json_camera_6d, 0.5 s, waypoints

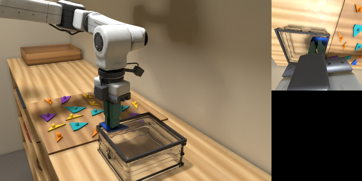R -66 85 664, -2 93 36, -73 -26 63, 10. Base. Camera 440, 2 -93 -37
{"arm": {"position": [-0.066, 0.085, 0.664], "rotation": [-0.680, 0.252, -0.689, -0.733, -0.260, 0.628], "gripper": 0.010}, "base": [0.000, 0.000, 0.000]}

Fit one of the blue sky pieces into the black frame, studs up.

{"arm": {"position": [-0.068, 0.095, 0.669], "rotation": [-0.680, 0.252, -0.689, -0.733, -0.260, 0.629], "gripper": 0.000}, "base": [0.000, 0.000, 0.000]}
